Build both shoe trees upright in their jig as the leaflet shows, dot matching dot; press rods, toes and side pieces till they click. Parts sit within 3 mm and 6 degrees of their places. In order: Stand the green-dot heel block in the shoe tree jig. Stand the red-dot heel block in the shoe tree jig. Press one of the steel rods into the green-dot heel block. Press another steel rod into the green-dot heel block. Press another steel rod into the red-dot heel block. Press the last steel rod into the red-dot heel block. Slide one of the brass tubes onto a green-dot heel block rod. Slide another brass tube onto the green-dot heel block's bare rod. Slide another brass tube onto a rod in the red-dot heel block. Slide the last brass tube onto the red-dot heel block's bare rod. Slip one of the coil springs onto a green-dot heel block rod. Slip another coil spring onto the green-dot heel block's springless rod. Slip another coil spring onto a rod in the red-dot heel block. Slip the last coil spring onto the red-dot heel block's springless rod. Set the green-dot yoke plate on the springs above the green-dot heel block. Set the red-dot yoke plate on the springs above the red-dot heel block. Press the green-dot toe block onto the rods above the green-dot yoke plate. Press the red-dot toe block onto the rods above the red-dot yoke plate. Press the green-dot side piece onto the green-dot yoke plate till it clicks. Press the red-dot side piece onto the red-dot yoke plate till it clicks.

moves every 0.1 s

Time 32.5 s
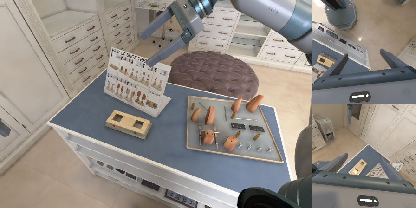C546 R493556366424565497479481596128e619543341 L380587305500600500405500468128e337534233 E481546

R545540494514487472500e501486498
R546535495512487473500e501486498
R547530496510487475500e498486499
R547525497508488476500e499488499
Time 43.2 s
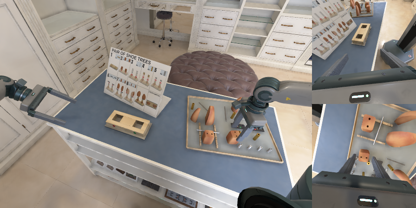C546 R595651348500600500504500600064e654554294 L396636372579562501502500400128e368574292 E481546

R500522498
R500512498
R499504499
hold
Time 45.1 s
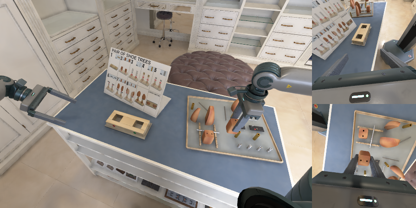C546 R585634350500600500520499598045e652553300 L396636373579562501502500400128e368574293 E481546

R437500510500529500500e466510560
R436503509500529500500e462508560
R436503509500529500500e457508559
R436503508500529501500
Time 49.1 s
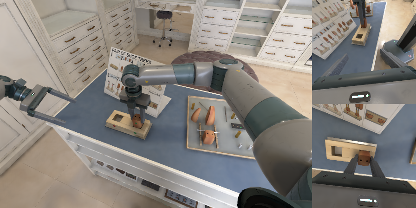C546 R478650368500600500593500464045e562575359 L397636372579562501502500400128e368574291 E481546

R501518499
R501515499
hold
R501503499500501500516
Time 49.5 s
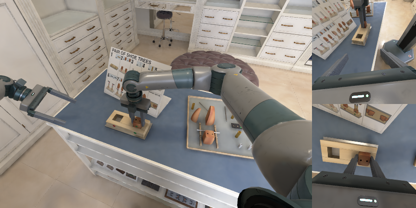C546 R478656368500600500593500464045e562578358 L397636372579562501502500400128e368574291 E481546

hold
hold
hold
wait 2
R501488499
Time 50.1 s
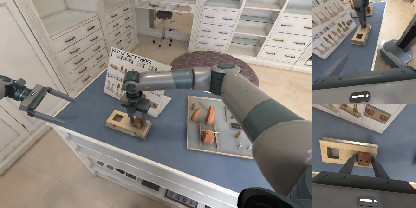C546 R478656368500600500593500463061e562579358 L397636372579562501502500400128e368574291 E481546

R501476499
R503459499
R508450498500499500500e505470506
R522450495500498500500e520470504
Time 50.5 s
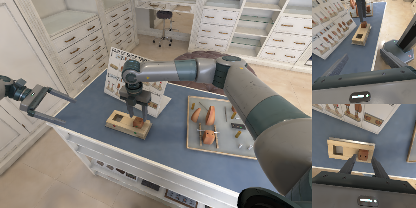C546 R479641368500600500593500464061e564572360 L397636372579562501502500400128e369574291 E481546

R537458491500497500500
R553476488499496500500
R561491486499495500503
R565502485499495499500
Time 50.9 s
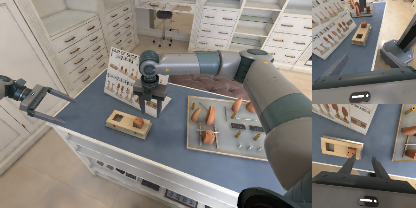C546 R497633364500600500595500469064e580565358 L397636372579562501502500400128e368574291 E481546

R565505485500495499500
R564506485500495499500
R564506485499495500500
R564506484499495500500
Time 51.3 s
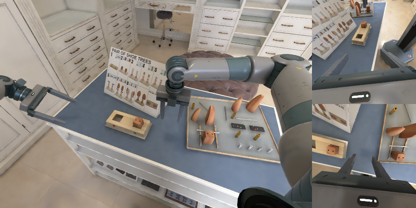C546 R520636359500600500597500475064e602566350 L396636372579562501502500400128e368574292 E481546

R564506485499495499500e557493468
R563506485500495499500
R563506485500496499500 L501499498
R563506484499496500500
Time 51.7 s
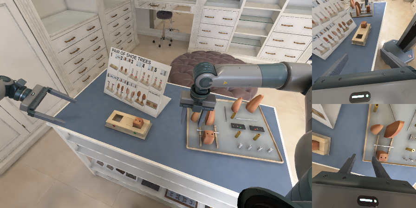C546 R543638354500600501598500480064e623563337 L396636372579562501502500400128e368574292 E481546

R560505485499496500500
R552505487500496500500
R541505490500496499500
R528506493
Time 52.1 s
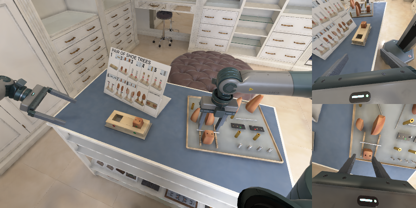C546 R561641350500600500599500486064e639561321 L396636372579562501502500400128e368574292 E481546

R518506495
R510505497
R505502498500500500500
R501500498
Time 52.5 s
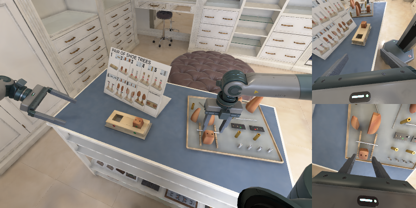C546 R565642349500600500599500486064e642560317 L396636372579562501502500400128e368574292 E481546

hold
hold
R499499499
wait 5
R498499499
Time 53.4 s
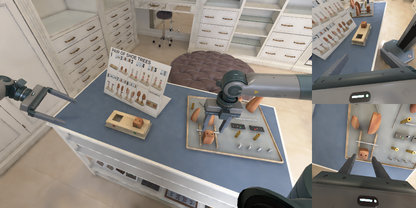C546 R565642349500600500599500486064e642560317 L396636372579562501502500400128e368574292 E481546

hold
hold
hold
hold
R500507498
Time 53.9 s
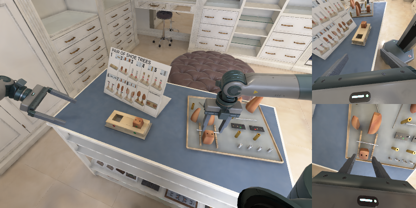C546 R564642349500600500599500486064e642560317 L396636372579562501502500400128e368574292 E481546

R499516499
R499526499
R499530499
R499528499
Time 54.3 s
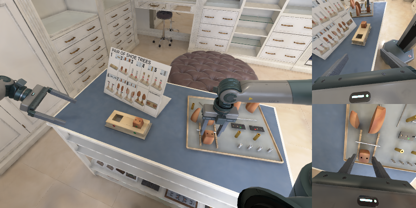C546 R564652349500600499599500486064e641563318 L396636372579562501502500400128e368574292 E481546

R499521499
R500512499
hold
hold
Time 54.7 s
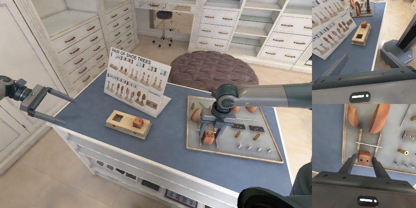C546 R564656349500600500599500486064e640566319 L396636372579562501502500400128e368574292 E481546

hold
R500499498500501500470
hold
R500499499500500500500
R499499499
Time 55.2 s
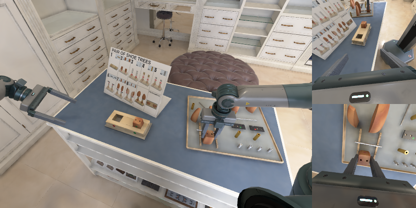C546 R564656349500600500599500486045e640565319 L396636372579562501502500400128e368574292 E481546

Re498496504
hold
hold
R500499499
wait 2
